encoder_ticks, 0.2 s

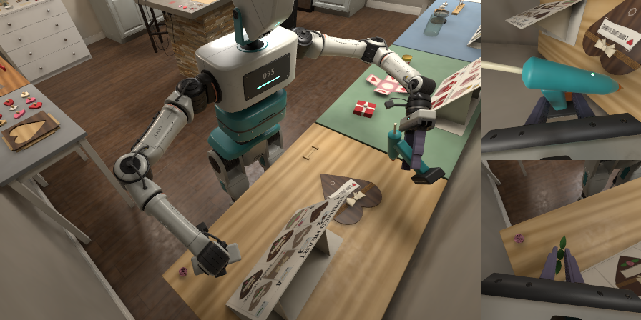R joints 80 65 -98 77 -80 89 -148, 396 -439 73, -32 12 -94, 35 94 0, 18. L joints 65 58 -65 93 -78 46 -116, 607 186 235, 48 -65 -59, -42 42 -80, 48. Torso joints 391. Base. Camera 731 -514 912, -56 35 -75, 61 79 -9
2955,2788,935,2929,1141,3066,360,18,2792,2705,1311,3105,1158,2566,729,48,391,0,0,2048

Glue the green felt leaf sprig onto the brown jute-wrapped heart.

2957,2788,936,2930,1142,3069,361,15,2793,2706,1312,3107,1158,2565,730,47,391,0,0,2048
